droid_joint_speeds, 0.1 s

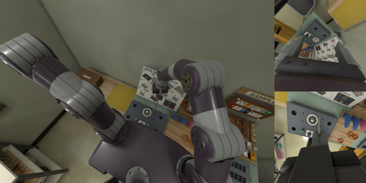R joints -38 37 13 93 -1 36 11, 400 75 310, 1 -1 -100, 47 -89 1, 5. L joints 85 18 22 114 22 49 -158, 145 436 353, 25 -37 -90, 82 57 -1, 94. Torso joints 888. Base. Camera 2 34 969, 47 24 -85, 45 -89 0

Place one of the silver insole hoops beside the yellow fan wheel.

[-0.37, 0.24, 0.00, -0.23, -0.01, -0.05, 1.07, 1.00, 0.00, 0.00, 0.00, 0.00, 0.00, 0.00, 0.00, 0.00, 0.000, 0.000, 0.000, 0.00]
